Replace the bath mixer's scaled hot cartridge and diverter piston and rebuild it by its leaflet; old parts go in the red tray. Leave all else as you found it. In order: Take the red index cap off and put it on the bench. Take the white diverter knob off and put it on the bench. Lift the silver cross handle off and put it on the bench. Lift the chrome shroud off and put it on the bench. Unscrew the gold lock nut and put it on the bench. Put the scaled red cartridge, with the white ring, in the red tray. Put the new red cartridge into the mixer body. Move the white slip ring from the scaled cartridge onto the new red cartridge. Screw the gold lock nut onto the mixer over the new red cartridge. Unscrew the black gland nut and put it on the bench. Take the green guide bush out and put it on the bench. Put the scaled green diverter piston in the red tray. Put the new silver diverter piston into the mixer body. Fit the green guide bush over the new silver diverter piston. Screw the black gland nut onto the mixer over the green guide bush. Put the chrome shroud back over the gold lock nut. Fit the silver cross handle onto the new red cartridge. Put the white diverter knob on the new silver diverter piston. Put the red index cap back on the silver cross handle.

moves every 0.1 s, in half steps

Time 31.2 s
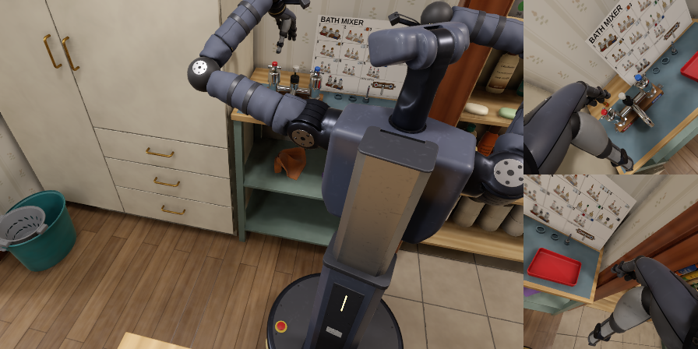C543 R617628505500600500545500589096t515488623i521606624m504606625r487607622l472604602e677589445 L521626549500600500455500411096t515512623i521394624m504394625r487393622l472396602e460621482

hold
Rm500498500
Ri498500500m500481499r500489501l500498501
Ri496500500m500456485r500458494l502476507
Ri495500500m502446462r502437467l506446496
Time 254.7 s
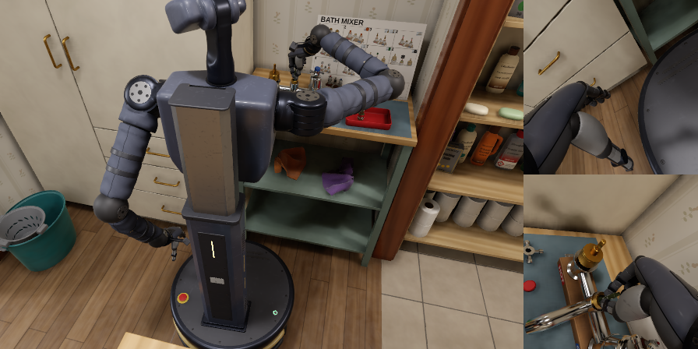C543 R535673582500600500447500585000t515537624i516556626m507544569r490541561l479540555e600640503 L415815476500600500484500401096t515512623i521394624m504394625r487393622l472396602e393695424

Re489556507
Re484554511
Re482554511
Re477556511
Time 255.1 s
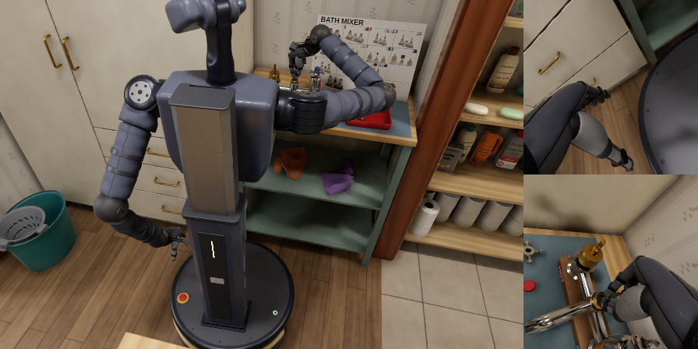C543 R535673582500600500447500585000t515537624i516556626m507544569r490541561l479540555e596652504 L415815476500600500484500401096t515512623i521394624m504394625r487393622l472396602e393695424

Re472558514
Re470556513
Re466556514
Re461554515
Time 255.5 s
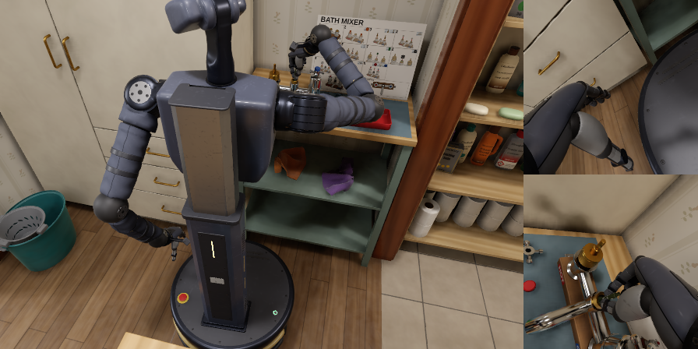C543 R535673582499600500447500585000t515537624i516556626m507544569r490541561l479540555e590664507 L415815476500600500484500401096t515512623i521394624m504394625r487393622l472396602e393695424

hold
hold
R500498500
R500492500
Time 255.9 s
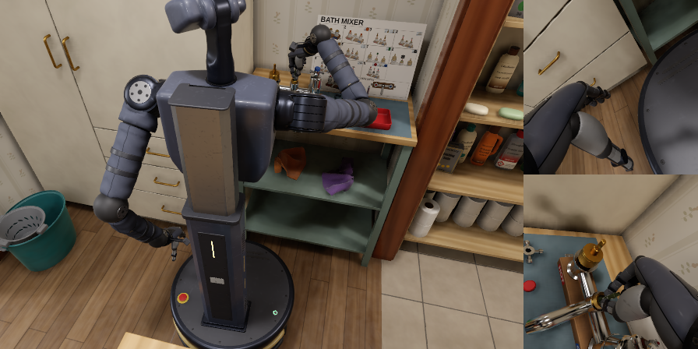C543 R535673582500600500447500585000t515537624i516556626m507544569r490541561l479540555e587668508 L415815476500600500484500401096t515512623i521394624m504394625r487393622l472396602e393695424

R500480500
R500464500
R501452498
R504444493
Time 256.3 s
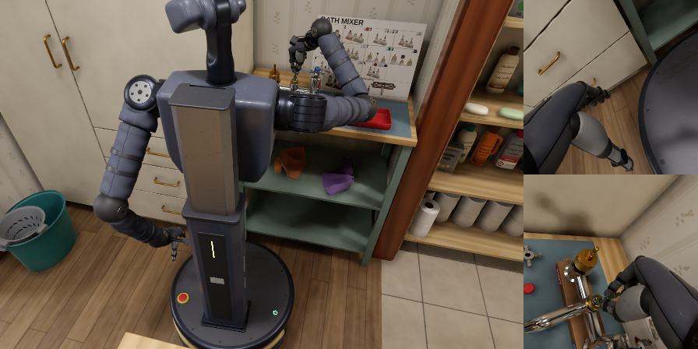C543 R535666582500600500447500585000t515537624i516556626m507544569r490541561l479540555e587665511 L415815476500600500484500401096t515512623i521394624m504394625r487393622l472396602e393695424

R511446485
R530466466500496500500
R546490446500492500500e534508456
R559504429500488500500
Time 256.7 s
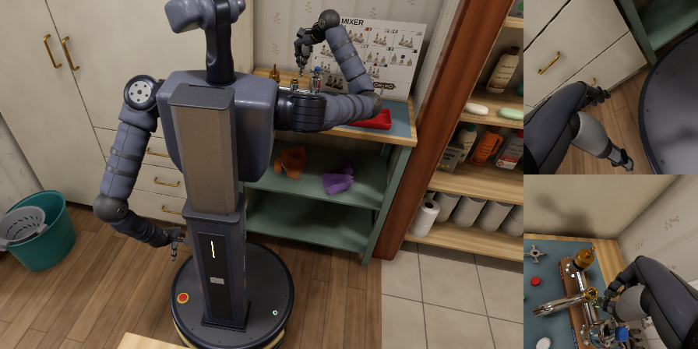C543 R541659575500600500445500584000t515537624i516556626m507544569r490541561l479540555e591662507 L415815476500600500484500401096t515512623i521394624m504394625r487393622l472396602e393695424

R566508423500488500500
R568508422498488499500
R570508424498488499500
R574506430500488500500
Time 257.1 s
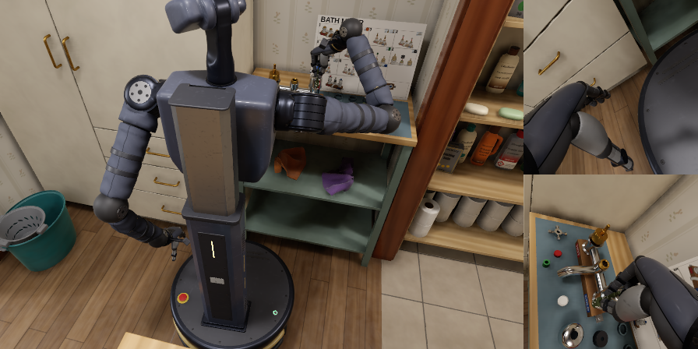C543 R556661559500600500438500578000t515537624i516556626m507544569r490541561l479540555e602663489 L415815476500600500484500401096t515512623i521394624m504394625r487393622l472396602e393695424

R581508434500486500500
R590508446497486501500
R594508458497486501500
R598510472498486499500
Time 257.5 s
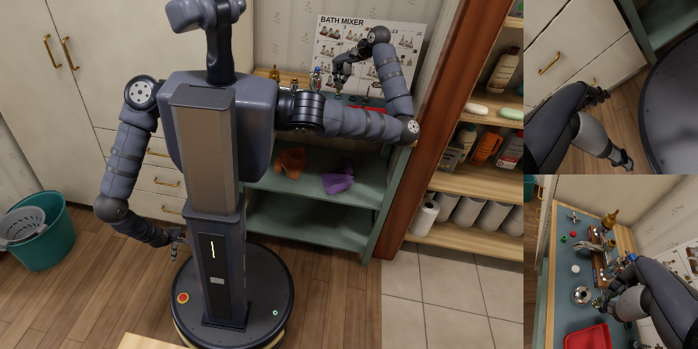C543 R575662547499600500430499572000t515537624i516556626m507544569r490541561l479540555e608660470 L415815476500600500484500401096t515512623i521394624m504394625r487393622l472396602e393695424

R600510485498486499500
R602508496498486499500
R604510505501486498500
R600520510501486498500
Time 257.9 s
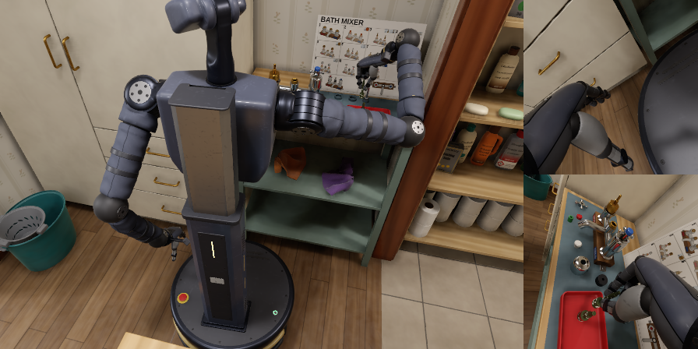C543 R594664546499600500424500565000t515537624i516556626m507544569r490541561l479540555e610657467 L415815476500600500484500401096t515512623i521394624m504394625r487393622l472396602e393695424

R592532509498486499500e499492523
R570548506498490499500e501490509
R547560505e501500498
R523556501
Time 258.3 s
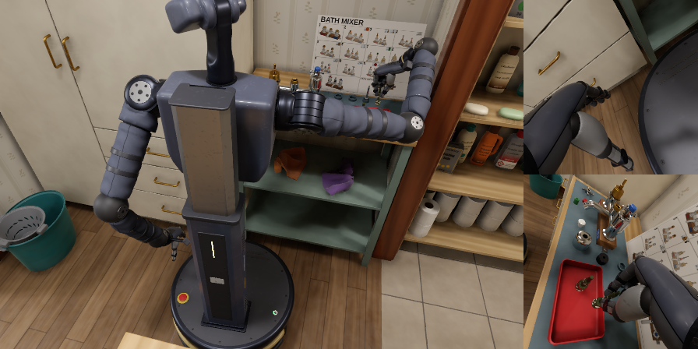C543 R613674548499600500419499558000t515537624i516556626m507544569r490541561l479540555e609657470 L415815476500600500484500401096t515512623i521394624m504394625r487393622l472396602e393695424

R508540501
R502518501
R499504502501500498500
hold
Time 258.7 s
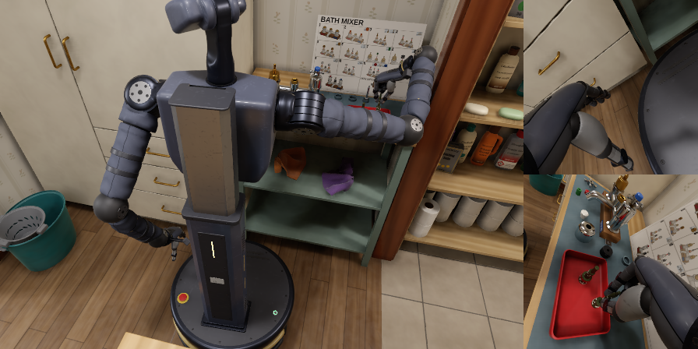C543 R614679548500600500419500558000t515537624i516556626m507544569r490541561l479540555e609658469 L415815476500600500484500401096t515512623i521394624m504394625r487393622l472396602e393695424

R498500499
hold
hold
R500510500501500503500
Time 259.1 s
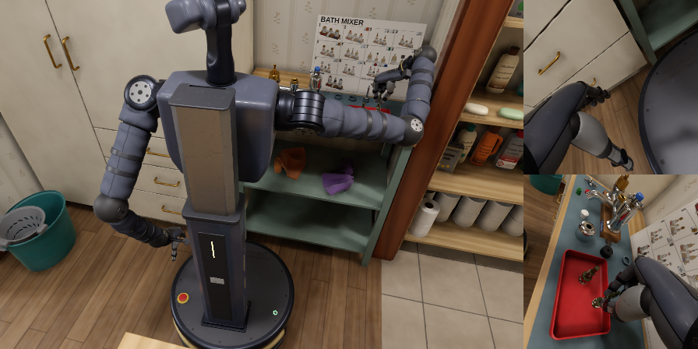C543 R614680548500600500419500558000t515537624i516556626m507544569r490541561l479540555e609658469 L415815476500600500484500401096t515512623i521394624m504394625r487393622l472396602e393695424

R503524499504500506500
R503534499508500509500
R503536497508500509500
R501530498504500506500
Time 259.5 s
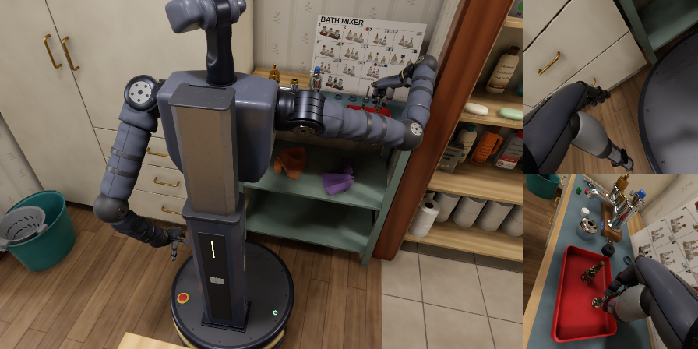C543 R614686548494600504419493558000t515537624i516556626m507544569r490541561l479540555e609661466 L415815476500600500484500401096t515512623i521394624m504394625r487393622l472396602e393695424

R500520500
R499510502
hold
hold
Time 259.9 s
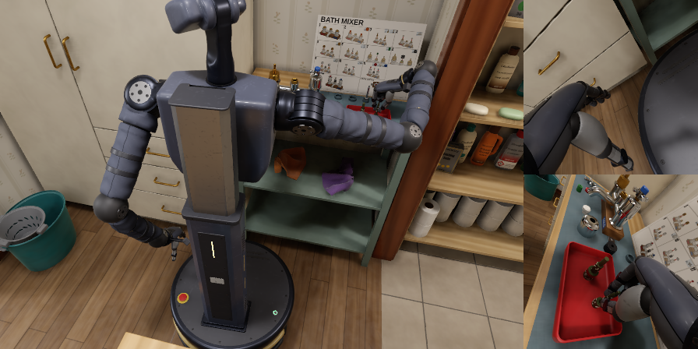C543 R614689548493600505419492558000t515537624i516556626m507544569r490541561l479540555e608662466 L415815476500600500484500401096t515512623i521394624m504394625r487393622l472396602e393695424

Rt500504499i501494498l500500499
Rt500503499i501496498
Rt500501500i500499500l501500500
Rt500499500i500501500l500500501
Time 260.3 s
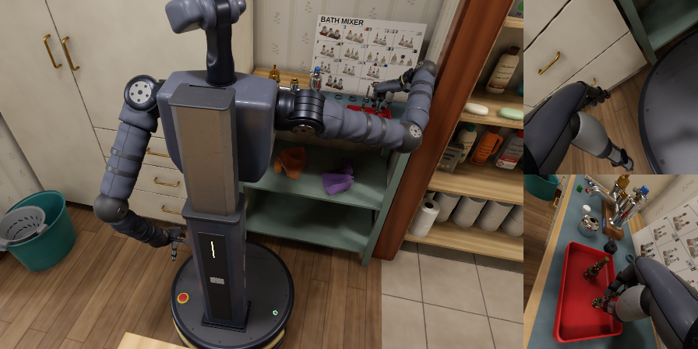C543 R614689548494600505419492558000t515536624i516556626m507544569r490541560l479540555e608662466 L415815476500600500484500401096t515512623i521394624m504394625r487393622l472396602e393695424

Rt500498500i499502500
Rt500497500i499503500
Rt500496500i499505500
Rt500494500i499508500m500500502r500500502l500500501
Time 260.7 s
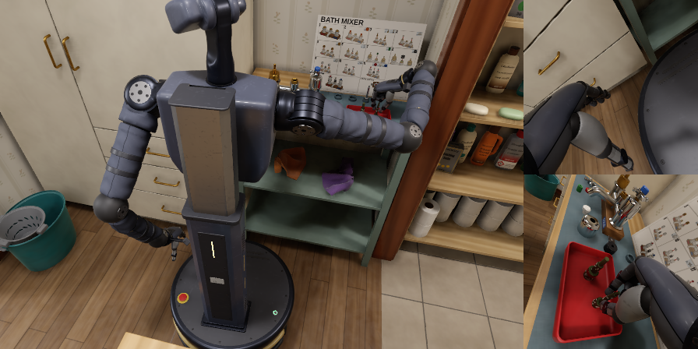C543 R614689548494600505419492558003t515533625i516559626m507544569r490541561l478540556e608662466 L415815476500600500484500401096t515512623i521394624m504394625r487393622l472396602e393695424

Rm500499503l500500502
Ri500504500m500499503r500500502
Rm500500502r500500502l500500502
R500498500m500500502
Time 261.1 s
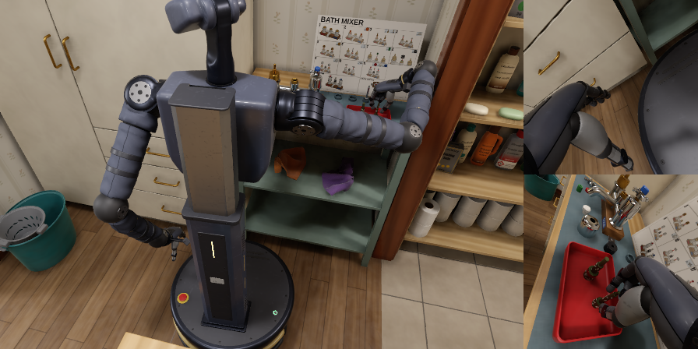C543 R614689548494600505419492558010t515529624i515565626m507543572r490541563l478540558e608662466 L415815476500600500484500401096t515512623i521394624m504394625r487393622l472396602e393695424

R500488500r500500502
R500474500m499500502l501499501
R500452500r500499501
R499436502i500499500r500499501
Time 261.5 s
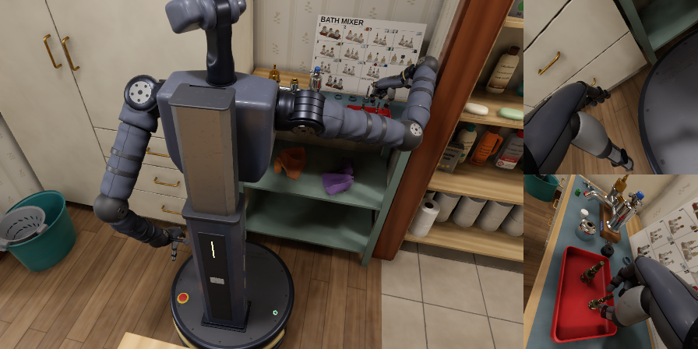C543 R614683548494600505419492558010t515529624i515565626m506543574r490541565l479539559e609660467 L415815476500600500484500401096t515512623i521394624m504394625r487393622l472396602e393695424

R498438512500504500500
R499454529500510500500
R499476559500520500500
R497492583500528500500
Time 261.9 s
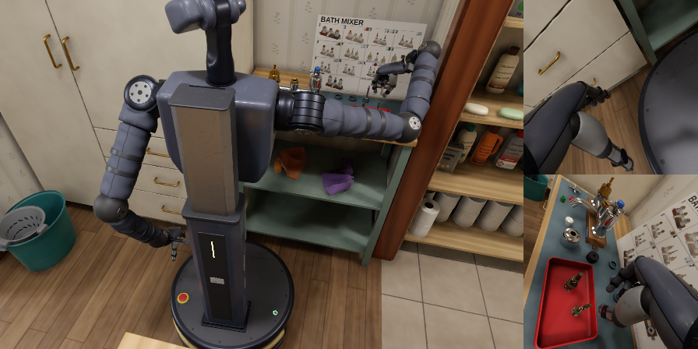C543 R614673555494600505424492564010t515529624i516565626m506543574r490540566l479539559e608658474 L415815476500600500484500401096t515512623i521394624m504394625r487393622l472396602e393695424

R496498600500534500500
R497498602500534500500
R497502590500532500500
R498506575503528499500
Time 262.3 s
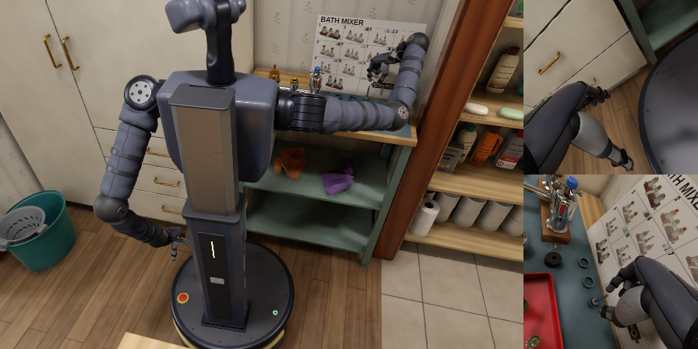C543 R613673575494600505441492581010t515529624i516565626m506543574r490540566l479539559e603658489 L415815476500600500484500401096t515512623i521394624m504394625r487393622l472396602e393695424

R499516548503518499500
R499524521
R500518506
hold
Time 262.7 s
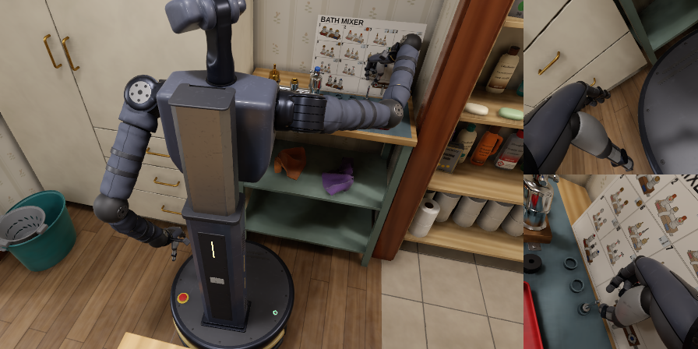C543 R613676582495600507448492585010t515529624i516565626m506543574r490540566l479539559e601659493 L415815476500600500484500401096t515512623i521394624m504394625r487393622l472396602e393695424

R500502500
hold
R500502500
R498512499
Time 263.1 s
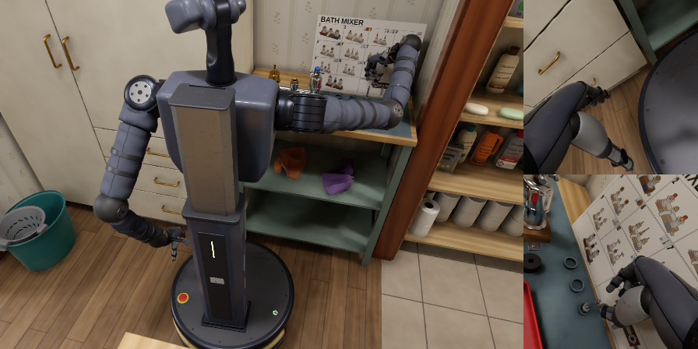C543 R613677582495600507448492585010t515529624i516565626m506543574r490540566l479539559e601659493 L415815476500600500484500401096t515512623i521394624m504394625r487393622l472396602e393695424

R497526497
R497544497
R498556499
R500548500
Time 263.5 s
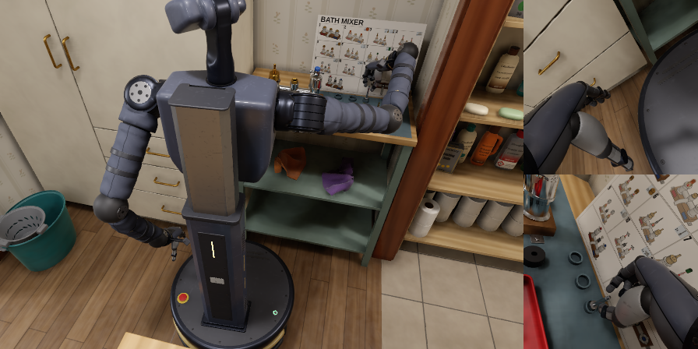C543 R612685581496600507448492585010t515529624i516565626m506543574r490540566l479539559e601663490 L415815476500600500484500401096t515512623i521394624m504394625r487393622l472396602e393695424

R500532500
R500516500
hold
hold
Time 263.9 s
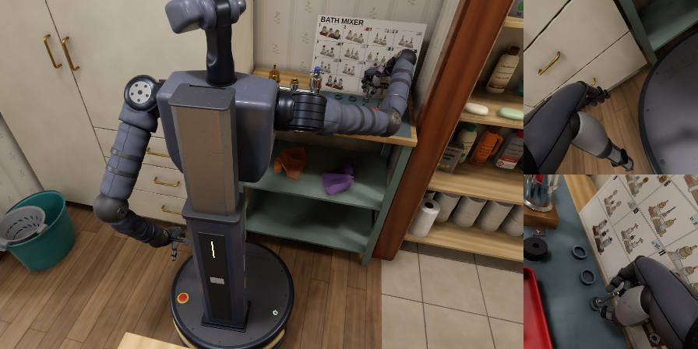C543 R612690581495600507448492585010t515529624i516565626m506543574r490540566l479539559e601665490 L415815476500600500484500401096t515512623i521394624m504394625r487393622l472396602e393695424

Rt500505500i500494500
hold
Rt500505500i500493500
Rt500505500i501493500
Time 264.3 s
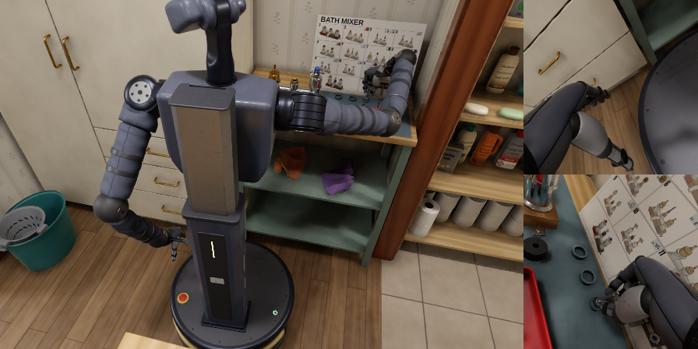C543 R612690581495600507448492585001t515534625i516558626m506543574r490540566l479539559e601665490 L415815476500600500484500401096t515512623i521394624m504394625r487393622l472396602e393695424

Rt500505500i501493500
Rt500505500i501494499
Rt500503499i501494498
Rt501505498i501494498m501500498r500500498l500500498
